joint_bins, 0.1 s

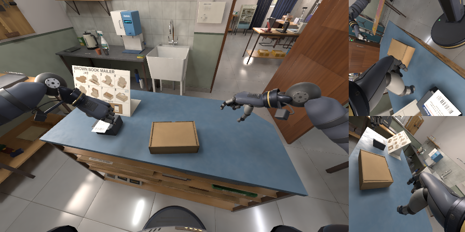R joints 39 70 -28 115 95 -58 -17, 501 -252 223, 17 20 -97, 62 74 26, 50, tips 15 2 124, 15 90 125, 6 44 74, -10 40 66, -21 39 60. L joints 88 73 -85 103 116 -72 -89, 488 308 187, 36 3 -93, 32 94 15, 31, tips 15 -15 125, 15 -78 126, 6 -44 74, -10 -41 66, -21 -40 59. Torso joints 725. Base. Head 0 46. Camera 131 0 588, 70 0 -72, 0 -100 0

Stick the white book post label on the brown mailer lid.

128 128 128 128 128 128 128 131 128 128 128 128 128 128 128 128 128 128 128 128 128 128 128 128 131 129 131 121 125 111 56 128 127 128 128 130 128 128 128 128 128 128 128 128 128 128 128 128 128 128 128 128
